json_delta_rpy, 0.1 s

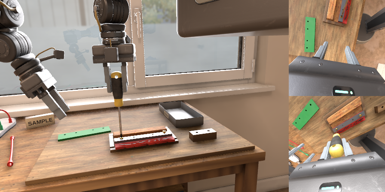R 494 78 939, 0 0 -100, -61 -79 0, 33. L 559 221 885, -18 -45 -88, -93 36 0, 56. Camera -40 326 1048, 82 -52 -23, -54 -84 -5

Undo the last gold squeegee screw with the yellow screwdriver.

{"right": {"position": {"x": 0.0, "y": 0.2, "z": 4.5}, "rotation": {"roll": 0.0, "pitch": 0.0, "yaw": -1.6}, "grip": 0.01}}
